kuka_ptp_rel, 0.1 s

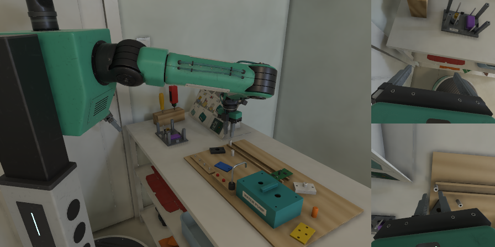R joints 43 78 -65 97 -101 70 -126, 477 -548 74, -1 1 -100, -59 -81 0, 28. L joints 14 23 -43 125 28 -85 3, 450 35 96, 33 -41 -85, -78 -62 0, 110. Torso joints 704. Base. Camera -644 -570 610, 90 19 -40, 20 -98 -3

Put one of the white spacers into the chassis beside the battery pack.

R: PTP_REL {A1 -0.36, A2 -0.12, A3 -0.20, A4 -0.34, A5 -0.12, A6 -0.67, A7 -0.30}
